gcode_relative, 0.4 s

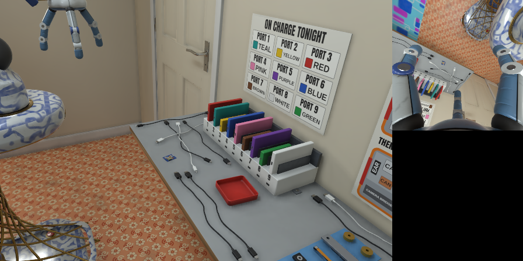R 276 -213 1190, 0 -2 -100, -1 100 -2, 142, tips 0 -80 147, 69 40 147, -69 40 147. Base. Camera 208 -1033 1367, 41 78 -47, 89 -45 4

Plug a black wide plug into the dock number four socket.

G91 G1 X56.9 Y-7.7 Z-43.9 A-6.0 B-1.1 C3.7 S110.4
M100 (thumb) 0.0 10.6 0.3
M100 (index) -12.7 -8.1 0.4
M100 (middle) 12.9 -7.6 0.4
M100 (base) 0.0 -0.3 0.0
